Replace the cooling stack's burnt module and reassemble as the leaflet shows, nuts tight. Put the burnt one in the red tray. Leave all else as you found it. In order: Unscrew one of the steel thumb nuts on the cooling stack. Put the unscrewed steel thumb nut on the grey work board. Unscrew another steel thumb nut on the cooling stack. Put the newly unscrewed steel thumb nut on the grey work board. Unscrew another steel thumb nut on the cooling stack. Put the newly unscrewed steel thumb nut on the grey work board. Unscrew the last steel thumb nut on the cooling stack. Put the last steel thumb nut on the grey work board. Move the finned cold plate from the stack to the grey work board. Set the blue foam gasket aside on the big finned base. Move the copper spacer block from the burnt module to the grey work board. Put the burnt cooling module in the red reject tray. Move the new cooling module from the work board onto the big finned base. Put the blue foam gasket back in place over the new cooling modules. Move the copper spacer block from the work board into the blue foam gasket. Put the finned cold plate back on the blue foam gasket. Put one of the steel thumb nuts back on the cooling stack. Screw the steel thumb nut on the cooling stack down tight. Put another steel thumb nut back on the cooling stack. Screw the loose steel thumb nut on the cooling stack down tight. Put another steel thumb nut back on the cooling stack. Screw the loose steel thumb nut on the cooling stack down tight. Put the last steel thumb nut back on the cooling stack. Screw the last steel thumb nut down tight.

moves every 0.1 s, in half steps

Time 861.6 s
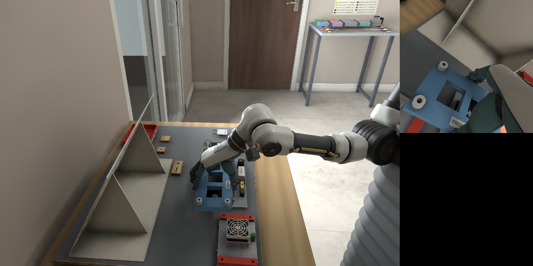C531 R509636401500600500400500510092t515494624i524602625m506600625r490543556l478542551e611604403

R500506498
R500510500
R502496500
hold
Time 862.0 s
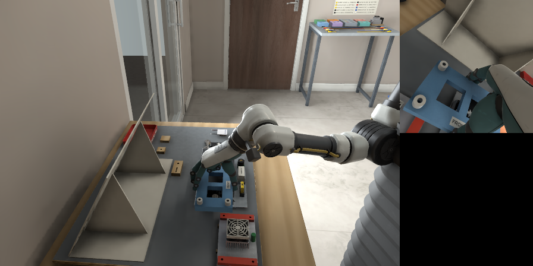C531 R509636401499600500400499510092t515494624i524602625m506600625r490543556l478542551e611604403

hold
hold
R502494498
Rt498521502
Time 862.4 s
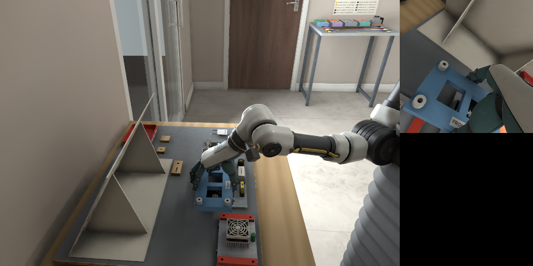C531 R509636401500600500400500510092t515494624i523602625m506600625r490543556l478542551e611604403

R500496500
R498498502
R496498503
R498498498502500500500
R497500496
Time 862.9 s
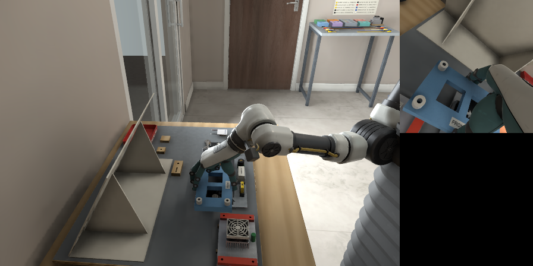C531 R509636401500600500400500510092t515493624i524602625m506600625r490543556l478542551e611604403

R497500495
R499498494
R501496496
R503498495
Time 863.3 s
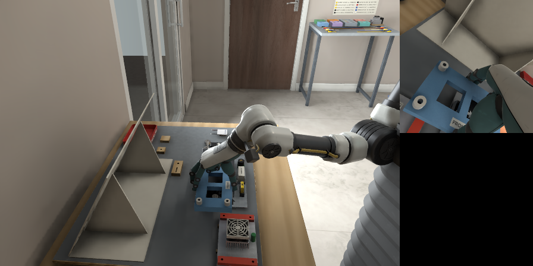C531 R509636401500600500401500510092t514493624i523601625m506600625r490543556l478542551e611604403

R505500497
hold
R504498499
R504498501t501522503i500493502m501488501
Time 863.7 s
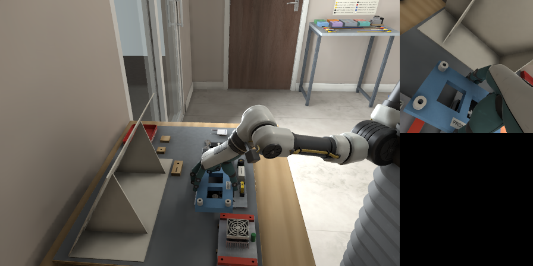C531 R509637401500600500400500510092t513493624i523602625m506600625r490543556l478542551e611604402

R503498504
R501498504
R498498502
hold
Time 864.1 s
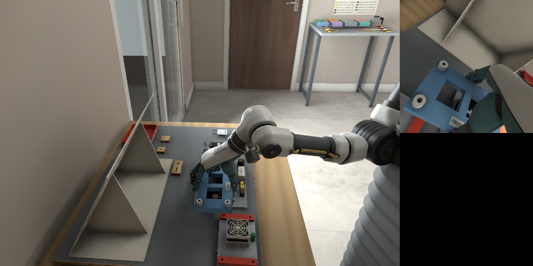C531 R509637401500600500400500510093t515494624i524603625m507600626r490543556l478542551e611604403

R500498498
hold
R500498498
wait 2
R500500498
R500504498
R500508498
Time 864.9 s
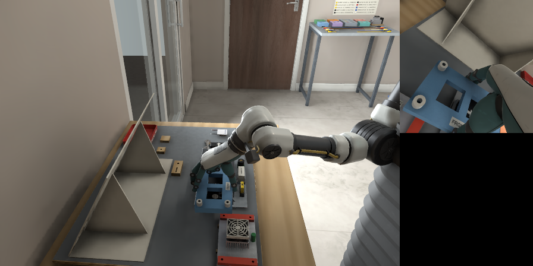C531 R509637401500600501400500510093t515493624i524603625m507600626r490543556l478542551e611604403

R500498498
hold
R500498498
hold
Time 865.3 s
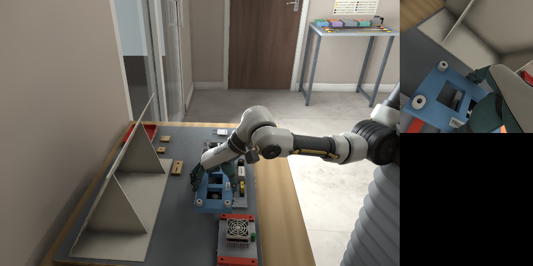C531 R509637401500600501400500510093t515493624i524602625m507600626r490543556l478542551e611604403

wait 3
R498498500
R496498503
hold
R496498499
R495498495
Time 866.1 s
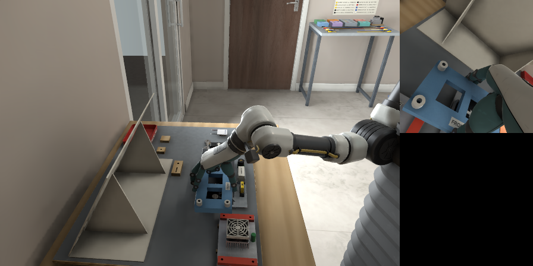C531 R509637401500600500400500510093t515493624i524602625m507599626r490543556l478542551e611604403

R496498493
R498500492
R501498494
R505498495
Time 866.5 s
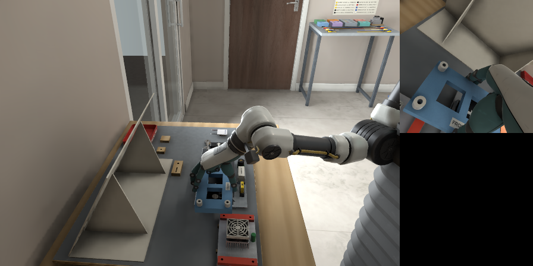C531 R509637401500600501400500510093t514493624i523602626m506599626r490543556l478542551e611604403

R507498495
R505498497
R504498501
R505498503
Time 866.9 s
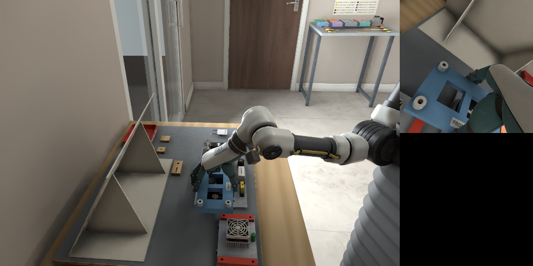C531 R509638401500600500400500510093t514493624i523602625m506600626r490543556l478542551e612604403

R503498505
R501498504
R498498502
R498498500
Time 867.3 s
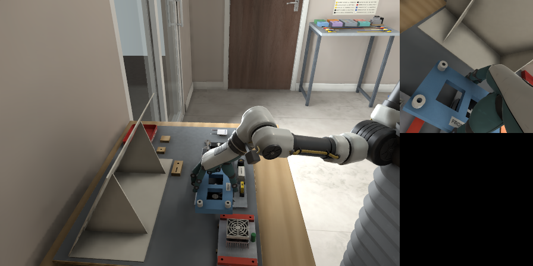C531 R509638401500600500400500510093t515494624i524603625m507600626r490543556l478542551e611605403

R498498498
R499498496
hold
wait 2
R500500498
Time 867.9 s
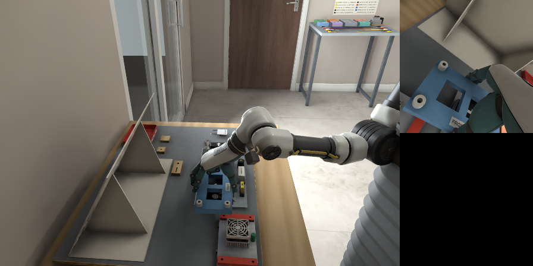C531 R509638401500600501400500510093t515494624i524603625m507600626r490543556l478542551e611604403

R500502498
R500504500
R500504500
R500498498
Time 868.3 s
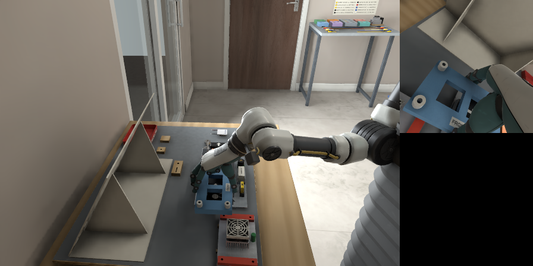C531 R509638401500600500400500510093t515494624i524603625m507600626r490543556l478542551e611604403

hold
R500498498
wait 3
Rt500515502i499494502m500491500
Rt500504501i500498501m500497500
Rt500499500i500501500m500501500
Rt500497499i500502499m500504500
